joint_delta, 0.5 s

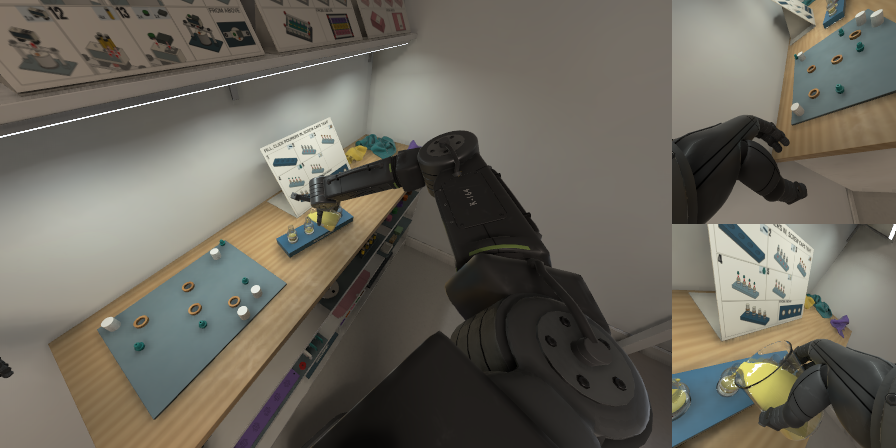R joints 98 47 -125 88 53 -60 113, 616 -339 975, 12 9 -99, 63 -77 1, 62, tips 13 4 105, 18 78 106, 4 79 105, -11 79 102, -24 75 92. L joints 42 54 -29 60 88 -68 -54, 573 448 962, 0 0 -100, -77 64 0, 50, tips 13 -8 105, 20 -71 105, 5 -71 105, -8 -34 56, -18 -33 50. Torso joints 809. Base. Head -35 44. Camera 122 -47 1484, 59 -42 -69, -57 -82 0

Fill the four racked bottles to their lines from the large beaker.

R502494500494511491489485t502541491i500478499m500487499r500495500l500500500 L499500500501500500500501t500500500i500500500m500500500l500500499 B500500500 E500500
